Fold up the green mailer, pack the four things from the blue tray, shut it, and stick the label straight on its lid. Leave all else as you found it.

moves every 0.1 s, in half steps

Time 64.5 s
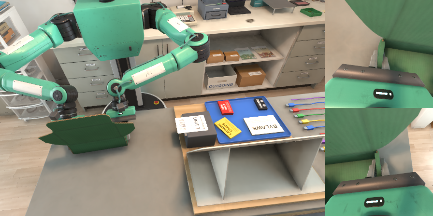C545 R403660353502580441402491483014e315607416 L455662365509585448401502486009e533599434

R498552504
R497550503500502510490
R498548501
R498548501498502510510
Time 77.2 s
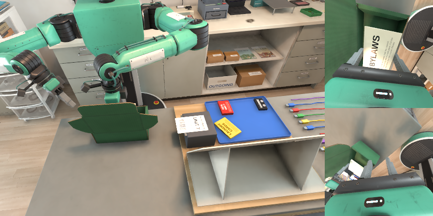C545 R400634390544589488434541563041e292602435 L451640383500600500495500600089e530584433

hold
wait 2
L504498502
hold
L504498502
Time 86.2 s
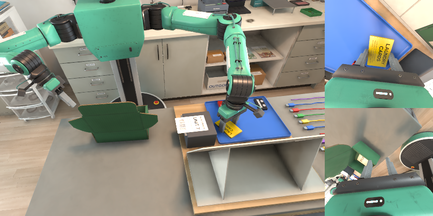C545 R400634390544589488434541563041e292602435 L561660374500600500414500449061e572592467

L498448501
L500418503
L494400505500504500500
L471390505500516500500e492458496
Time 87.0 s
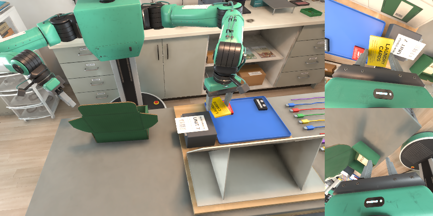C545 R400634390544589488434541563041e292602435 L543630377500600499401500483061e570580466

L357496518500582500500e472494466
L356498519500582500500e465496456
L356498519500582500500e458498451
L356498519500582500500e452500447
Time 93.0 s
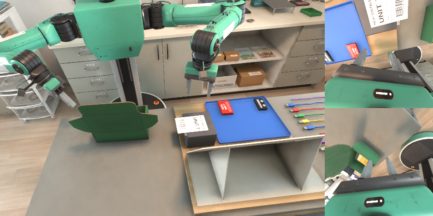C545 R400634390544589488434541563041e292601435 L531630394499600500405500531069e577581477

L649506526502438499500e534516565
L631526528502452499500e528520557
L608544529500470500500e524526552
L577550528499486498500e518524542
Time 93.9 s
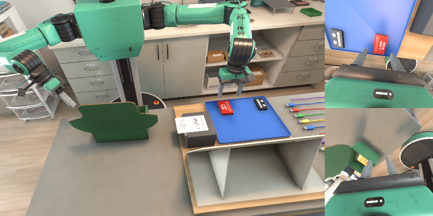C545 R400634390544589488434541563041e292602435 L566641403500600500400500495069e585587495

hold
hold
L496498501
L493496501
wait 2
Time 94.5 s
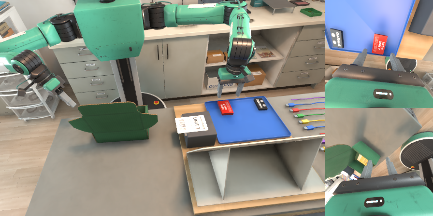C545 R400634390544589488434541563041e292602435 L565641403500600500400500495069e585587494

hold
L501520502500500500496
L501542502
L501558502500502500497
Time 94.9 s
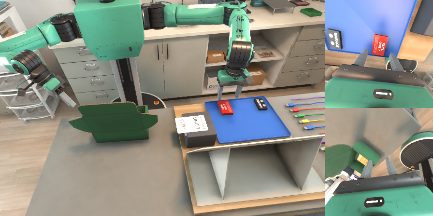C545 R400634390544589488434541563041e292602435 L565645403500600500400500495065e585589494

L501558502
L500552500
L498542501
L498532501
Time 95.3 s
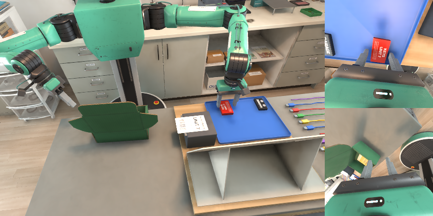C545 R400634390544589488434541563041e292602435 L565655402500600500400500496062e585592494

L500524503
L500512503
hold
hold
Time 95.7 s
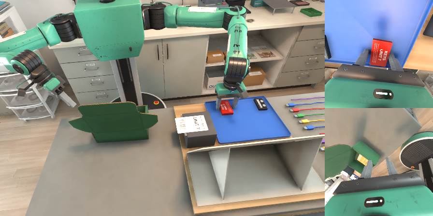C545 R400634390544589488434541563041e292602435 L565660403500600500400500496062e585594494

L498496501500500500496
hold
L498498501500500500496
Le498494494
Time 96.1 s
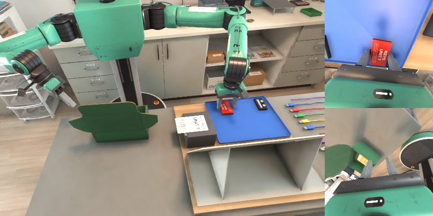C545 R400634390544589488434541563041e292602435 L565660403500600500400500496054e585593494

L498498501500500500496
hold
L501498502500500500496
hold
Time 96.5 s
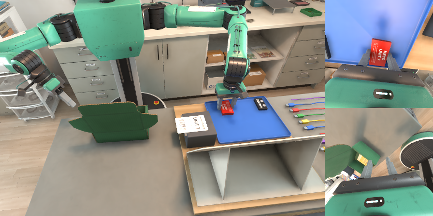C545 R400634390544589488434541563041e292602435 L565660402500600500400500496049e585593493

L500498503500500500496
L498498501500500500505
hold
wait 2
L498474501
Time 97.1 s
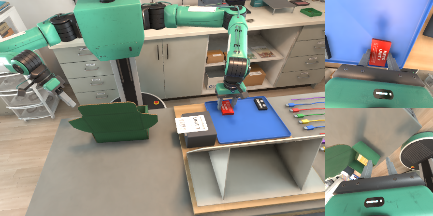C545 R400634390544589488434541563041e292602435 L565660402500600500400500496049e585593493

L498446501
L497416503
L493400503500502500500
L470392498500512500500e493466488
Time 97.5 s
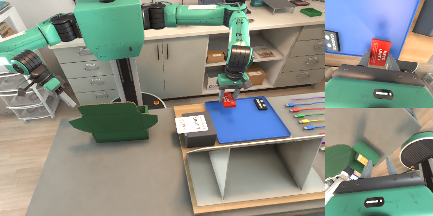C545 R400634390544589488434541563041e292602435 L565645402500600500400500496049e585589494

L440400492500524500500e485458469
L399430486500542500500
L367466482500556500500
L350490480500562500500
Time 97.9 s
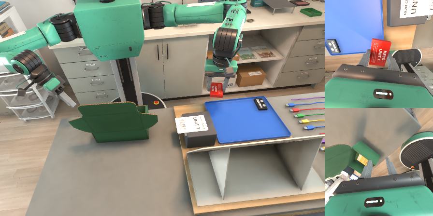C545 R400634390544589488434541563041e292602435 L546630400500600500403500523049e582583486

L347496479500562500500e457482419
L348498481500564500500
L348496481500564500500
L348498481498562501500e433490408
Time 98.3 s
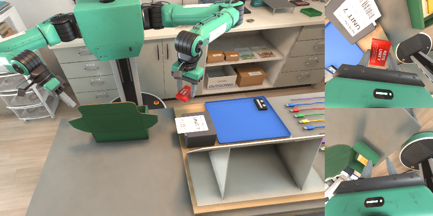C545 R400634390544589488434541563041e292602435 L515630395500600500423500564049e572580469

L349498478498562501500e426490408
L350498480498564501500e417490410
L348498481500564500500
L350500480500562500500
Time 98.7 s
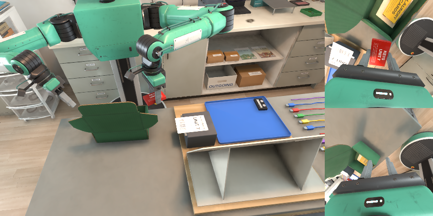C545 R400634390544589488434541563041e292602435 L484630391500600500459500591049e555578451

L356502480498560501500e395504421
L374518481498546501500e404508436
L398534482498532501500e417518449
L431546484498516501500e440524464
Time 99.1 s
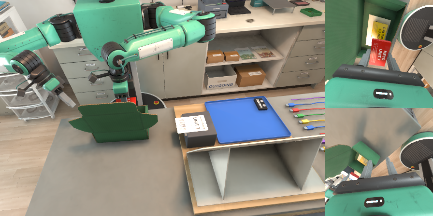C545 R400634390544589488434541563041e292602435 L457634386501600500493500600049e535579437

L459544487
L484526493
hold
L501498502
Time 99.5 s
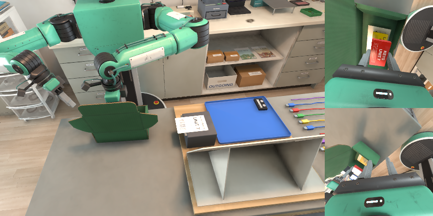C545 R400634390544589488434541563041e292602435 L451640384500600500495500600049e530582434

hold
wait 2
L504498502
L507498502
hold
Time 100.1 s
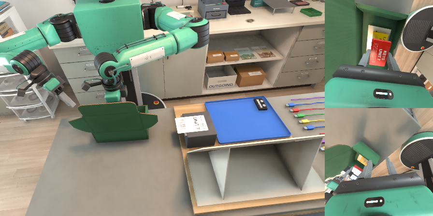C545 R400634390544589488434541563041e292602435 L451640384500600500495500600049e531582434

hold
hold
L500522503
L501546502
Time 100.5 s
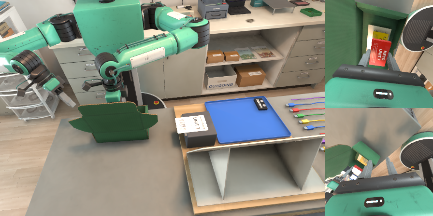C545 R400634390544589488434542563041e292602435 L451642384500600500495500600049e531583434

L501564502
L501564502
L501554502
L501540502
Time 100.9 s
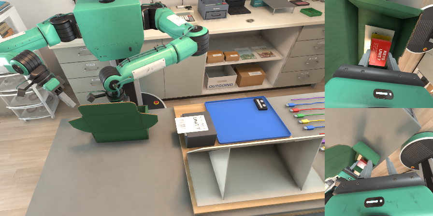C545 R400634390544589488434541563041e292602435 L451655384500600500495500600049e531591433

L501528502e495512497
L501522502
L501512502
L503504503500500500510
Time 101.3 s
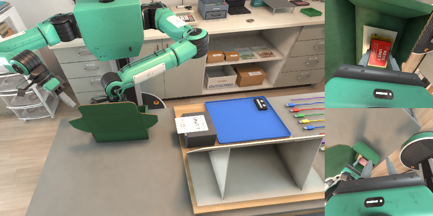C545 R400634390544589488434541563041e292601435 L451660384500600500495500600049e530592433

L503500503500500500508
hold
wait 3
L501494502
L501474502
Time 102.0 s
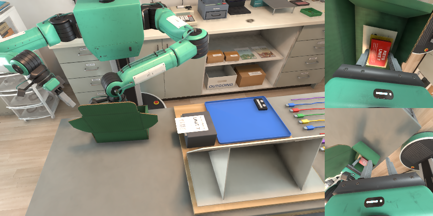C545 R400634390544589488434541563041e292601435 L451660384500600500495500600057e531592433

L500450503
L500424503
L504408505e498452504
L515396503500496500500
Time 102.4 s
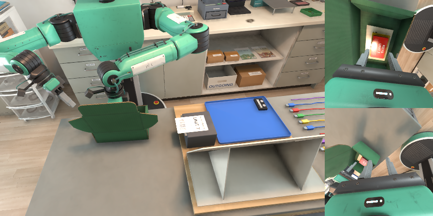C545 R400634390544589488434541563041e292602435 L451646384500600500495500600057e531586433

L533400506500490500500
L576426511500478500500
L618460515500466500500e586482552
L646484518500456500500e602494566
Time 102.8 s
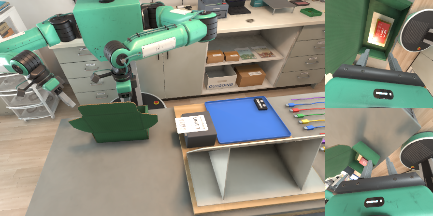C545 R400634390545589488434542563041e292602435 L465631386500600500480500598057e542578440

L650494520501454502500e599502572
L650496520501454502500e592506575
L650498520500454500497e584508579
L650498520502454499500e577512579
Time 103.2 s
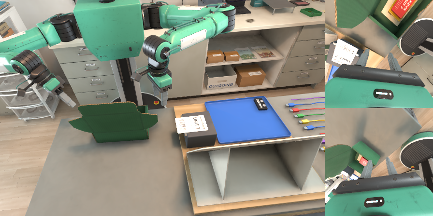C545 R400634390544589488434542563041e292602435 L496630389499600500449500586053e562579457

L650498520502456499500e566514575
L650498520500456500500e559512576
L650500520499454498500e552510577
L650498520500454500500e543508573
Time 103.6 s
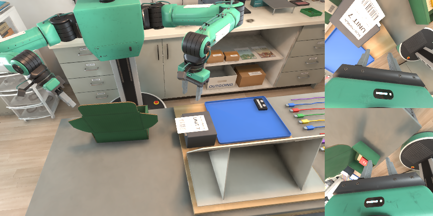C545 R400634390544589488434541563041e292602435 L528630393499600500424500565054e575581474

L649496519500454500500
L649496519500454500500
L649498519502454499500
L649498519502456499500e517506540
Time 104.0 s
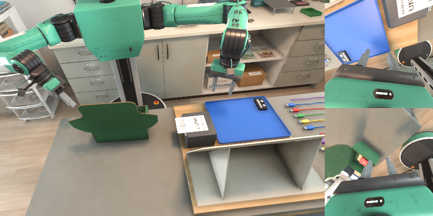C545 R400634390544589488434541563041e292602435 L559630397499600500407499537054e582584487

L647498520499456498500e514502533
L646500521499456498500e510504525
L640508523499460498497e507508512
L620528524500472497497e506514513
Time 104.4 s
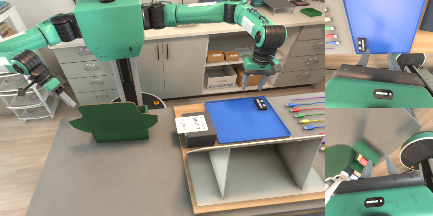C545 R400634390544589488434541563041e292602435 L586630400499600500401499510052e585585494

L597544527500482497500e506516513
L567548526
L543540522
L520522512
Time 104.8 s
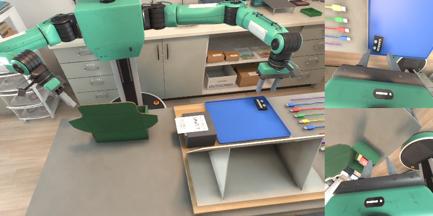C545 R400634390544589488434541563041e292602435 L605640406500600500400500499051e586588497

L507506505500500500500
L497498500
hold
hold
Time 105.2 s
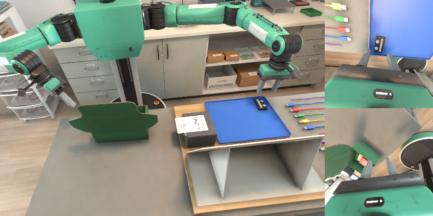C545 R400634390544589488434541563041e292602435 L606641406500600500400500499051e586589498

hold
L497496503
L494496502
hold
hold
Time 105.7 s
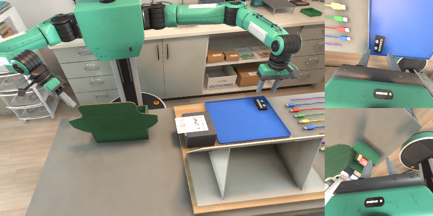C545 R400634390544589488434541563041e292602435 L606641406500600500400500499051e586589498

L498496501
hold
L498506501
L500526503
L500546503500500500497
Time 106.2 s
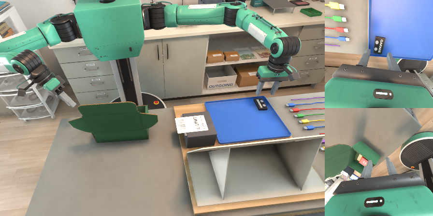C545 R400634390544589488434541563041e292602435 L606645406500600500400500499051e586590498

L501560504
L500558503
L500548503
L498536501
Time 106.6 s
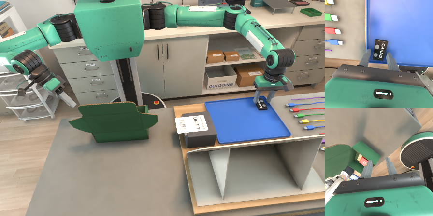C545 R400634390544589488434541563041e292602435 L606656406500600500400500499048e587593498

L498526501
L497518503
hold
L498500501
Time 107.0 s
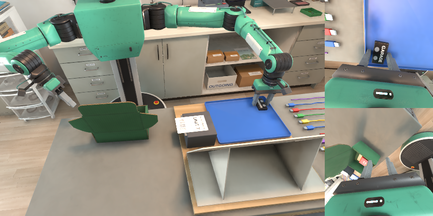C545 R400634390544589488434541563041e292602435 L606660406500600500400500499048e587595498

L498498501500502500496
hold
L498498501500500500496
L498498501499500498496
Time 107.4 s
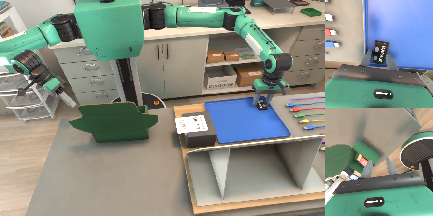C545 R400634390544589488434541563041e292602435 L606660406500600500400500499040e587595498

hold
L498498501500500500496
hold
L498498501500500500496
hold
L498498501500500500496
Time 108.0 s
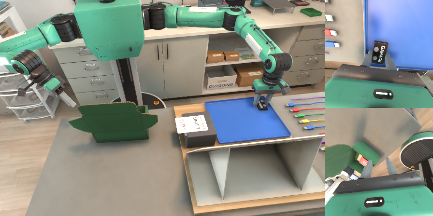C545 R400634390544589488434541563041e292602435 L606660406500600500400500500037e587595498

hold
hold
L498472501e498484494
L498442501
L497410503
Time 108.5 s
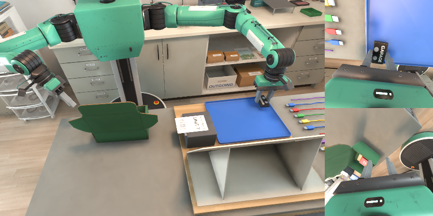C545 R400634390544589488434541563041e292602435 L606652406500600500400500499037e587592498

L490394503500502500500
L462390497500512500500
L424402492500522500500
L383436486500534500500e494476487
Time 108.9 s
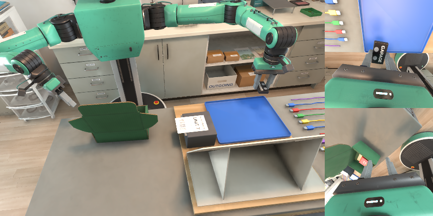C545 R400634390544589488434541563041e292602435 L596632405500600499401500510037e586587498

L357470482500542500500e492482478
L343492480500546500500e489488468
L340498480500546500500e485490456
L340498480501546502500
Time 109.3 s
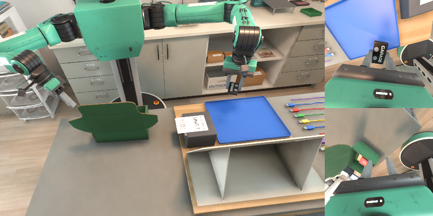C545 R400634390544589488434541563041e292602435 L564630401501600500409501541037e584584493

L340498480501548502500
L340500480500548503500e469488430
L340500480498546501500
L340498480500546500500
